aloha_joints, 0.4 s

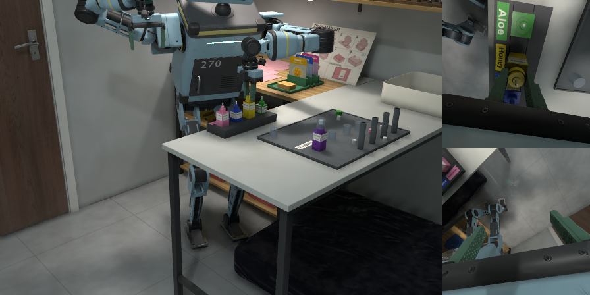R joints 52 113 17 132 133 -103 46, 268 -360 338, 0 0 -100, 0 -100 0, 110. L joints 122 21 -91 119 -88 88 -153, 375 32 123, 0 0 -100, 95 31 0, 29. Torso joints 371. Base. Camera 2190 -705 736, -87 29 -40, 32 95 0
[2.138, 0.359, -1.589, 2.084, -1.533, 1.544, -2.675, 0.26, 0.902, 1.965, 0.300, 2.297, 2.330, -1.792, 0.798, 1.00, 0.371, 0.000, 0.000, 0.000]

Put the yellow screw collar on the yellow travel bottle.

[2.131, 0.357, -1.585, 2.076, -1.530, 1.553, -2.881, 0.21, 0.901, 1.966, 0.301, 2.296, 2.330, -1.791, 0.797, 1.00, 0.371, 0.000, 0.000, 0.000]
